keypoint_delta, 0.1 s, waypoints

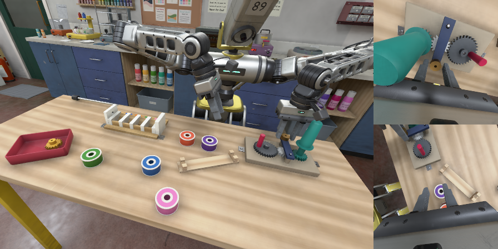R 116 268 473, 41 90 -16, -36 0 -93, 34. L 363 345 469, 0 100 0, -98 0 19, 35. Base. Camera 411, 3 56 83, 100 -5 0

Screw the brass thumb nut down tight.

R500501499499500500499500500 L498500500511500455489500545 B500500500
